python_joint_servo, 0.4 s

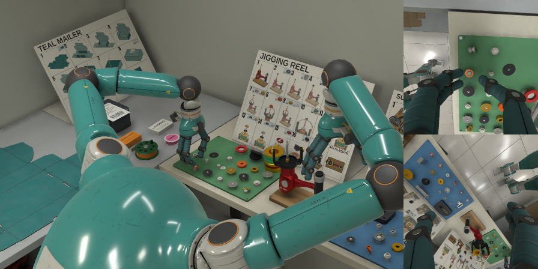R joints 133 67 -69 99 113 -106 -89, 482 -156 254, 1 0 -100, -90 43 0, 126, tips 0 -75 146, 12 74 147, -12 74 147. L joints 105 99 -81 112 -81 79 44, 463 375 44, 0 0 -100, 99 12 0, 27, tips 0 23 145, 12 -21 147, -12 -21 147. Torso joints 356. Base. Camera -536 -1011 1153, 51 69 -52, 77 -63 -8
right.servo_j([2.315, 1.174, -1.199, 1.724, 1.975, -1.852, -1.545])
right.gripper.move(0.126)
right.move_thumb(0.000, -0.075, 0.146)
right.move_index(0.012, 0.074, 0.147)
right.move_middle(-0.012, 0.074, 0.147)
left.servo_j([1.838, 1.721, -1.409, 1.954, -1.410, 1.371, 0.772])
left.gripper.move(0.027)
left.move_thumb(0.000, 0.023, 0.145)
left.move_index(0.012, -0.021, 0.147)
left.move_middle(-0.012, -0.021, 0.147)
torso.move(0.356)
base.move(0.000, 0.000, 0.000)

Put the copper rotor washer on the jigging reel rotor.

right.servo_j([2.315, 1.173, -1.199, 1.723, 1.975, -1.852, -1.545])
left.servo_j([1.821, 1.715, -1.415, 1.953, -1.421, 1.348, 0.776])
left.move_thumb(0.000, 0.023, 0.146)
left.move_index(0.012, -0.022, 0.147)
left.move_middle(-0.012, -0.022, 0.147)
